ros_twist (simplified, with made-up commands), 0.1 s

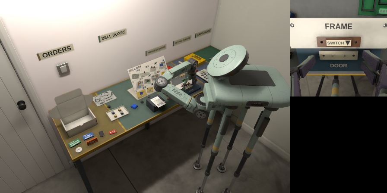R 285 -394 51, 1 0 -100, -78 -63 0, 106. Base. Camera 525 1126 1221, 8 -75 -65, -100 -9 -2

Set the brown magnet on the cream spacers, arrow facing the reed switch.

twist: {linear: {x: 0.012, y: 0.007, z: 0.071}, angular: {x: -0.08, y: -0.05, z: -0.05}}
gripper: {position: 0.103}
cmd_vel: {linear: {x: 0.000, y: 0.000}, angular: {z: 0.00}}
